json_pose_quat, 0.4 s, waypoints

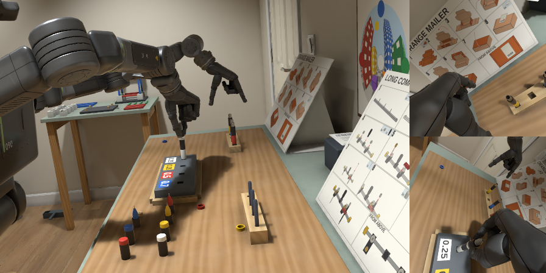R 496 98 121, 0 0 -100, 43 90 0, 3, tips 14 33 124, 16 59 126, 7 44 64, -10 43 57, -22 42 52. L 644 418 138, -1 0 -100, -100 0 1, 71, tips 16 12 123, 16 -104 124, 6 -44 74, -10 -40 66, -22 -39 60. Base. Camera 581 -996 371, -2 97 -24, 100 0 -10
{"right": {"position": [0.496, 0.098, 0.121], "rotation": [0.001, 0.222, 0.975, -0.002], "gripper": 0.003, "thumb": [0.014, 0.033, 0.124], "index": [0.016, 0.059, 0.126], "middle": [0.007, 0.044, 0.064], "ring": [-0.010, 0.043, 0.057], "little": [-0.022, 0.042, 0.052]}, "left": {"position": [0.644, 0.418, 0.138], "rotation": [0.001, 0.706, -0.708, -0.003], "gripper": 0.071, "thumb": [0.016, 0.012, 0.123], "index": [0.016, -0.104, 0.124], "middle": [0.006, -0.044, 0.074], "ring": [-0.010, -0.040, 0.066], "little": [-0.022, -0.039, 0.060]}, "base": [0.000, 0.000, 0.000]}

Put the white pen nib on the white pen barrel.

{"right": {"position": [0.495, 0.097, 0.120], "rotation": [-0.001, 0.534, 0.846, -0.003], "gripper": 0.000, "thumb": [0.017, 0.040, 0.122], "index": [0.017, 0.052, 0.124], "middle": [0.007, 0.045, 0.064], "little": [-0.022, 0.041, 0.052]}, "left": {"position": [0.644, 0.418, 0.139], "rotation": [0.000, 0.706, -0.708, -0.002], "thumb": [0.015, 0.012, 0.123], "index": [0.015, -0.105, 0.124], "little": [-0.021, -0.039, 0.059]}}
